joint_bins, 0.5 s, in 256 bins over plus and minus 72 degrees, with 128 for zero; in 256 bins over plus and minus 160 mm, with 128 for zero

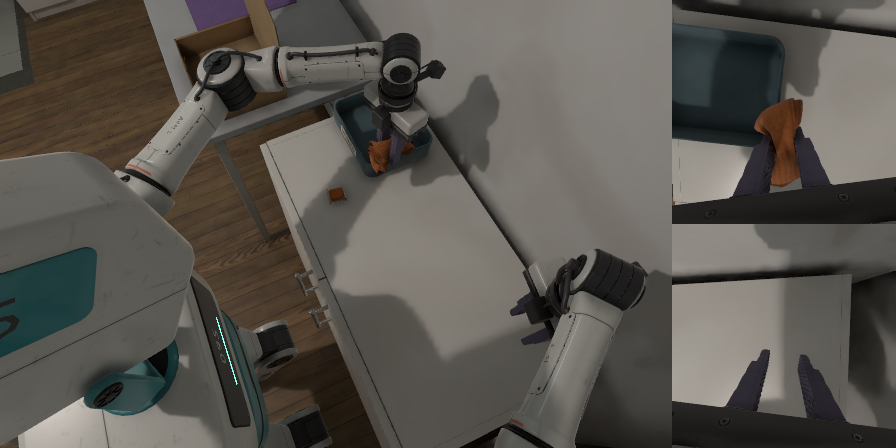R joints 101 12 -95 46 -81 95 -134, 611 -135 117, 0 0 -100, -20 -98 0, 40. L joints 98 40 -89 69 94 -98 44, 565 298 108, -1 0 -100, 26 -97 0, 26. Torso joints 268. Base. Camera 280 -148 855, 13 41 -90, 91 -40 -5

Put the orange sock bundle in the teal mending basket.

128 128 128 128 128 128 128 80 127 121 126 84 124 128 61 52 128 128 128 128
